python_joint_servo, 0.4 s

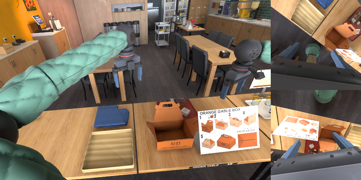R joints 105 73 -89 132 103 -98 60, 541 -344 519, 0 0 -100, 0 100 0, 110. L joints 107 33 -91 94 105 -97 62, 798 76 597, 0 1 -100, 0 -100 -1, 110. Torso joints 830. Base. Camera 251 309 930, 75 -36 -55, -47 -88 -6
right.servo_j([1.837, 1.275, -1.556, 2.310, 1.806, -1.713, 1.053])
right.gripper.move(0.110)
left.servo_j([1.866, 0.568, -1.585, 1.639, 1.824, -1.696, 1.086])
left.gripper.move(0.110)
torso.move(0.830)
base.move(0.000, 0.000, 0.000)

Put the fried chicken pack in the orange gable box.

right.servo_j([1.838, 1.275, -1.555, 2.312, 1.807, -1.715, 1.055])
left.servo_j([1.867, 0.569, -1.583, 1.642, 1.825, -1.695, 1.088])
base.move(0.020, -0.012, 0.189)
